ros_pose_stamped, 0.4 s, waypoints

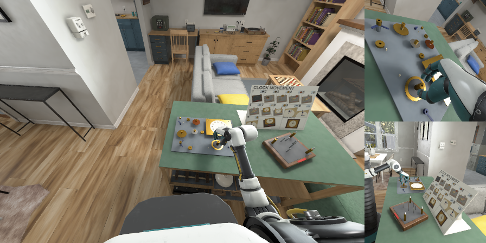R 454 -264 61, 0 0 -100, 93 37 0, 27, tips 15 26 125, 23 68 125, 6 68 126, -10 40 66, -22 39 59. Base. Head -5 48. Camera 70 -10 695, 66 -5 -75, -8 -100 0
pose: {position: {x: 0.4538, y: -0.2636, z: 0.0613}, orientation: {x: -0.561, y: -0.828, z: 0.000, w: 0.000}}
gripper: {position: 0.0274}
thumb: {thumb_x: 0.0150, thumb_y: 0.0256, thumb_z: 0.1248}
index: {index_x: 0.0234, index_y: 0.0680, index_z: 0.1254}
middle: {middle_x: 0.0061, middle_y: 0.0679, middle_z: 0.1255}
ring: {ring_x: -0.0096, ring_y: 0.0404, ring_z: 0.0661}
little: {little_x: -0.0217, little_y: 0.0394, little_z: 0.0591}
base: {forward: 0.0000, left: 0.0000, turn_left: 0.000}
head: {pan: -0.085, tilt: 0.844}

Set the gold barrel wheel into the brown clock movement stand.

pose: {position: {x: 0.4530, y: -0.2643, z: 0.0504}, orientation: {x: -0.561, y: -0.828, z: 0.000, w: -0.001}}
gripper: {position: 0.0275}
thumb: {thumb_x: 0.0149, thumb_y: 0.0255, thumb_z: 0.1248}
middle: {middle_x: 0.0061, middle_y: 0.0684, middle_z: 0.1249}
ring: {ring_x: -0.0096, ring_y: 0.0401, ring_z: 0.0662}
little: {little_x: -0.0214, little_y: 0.0393, little_z: 0.0588}
base: {forward: 0.0000, left: 0.0001, turn_left: 0.000}
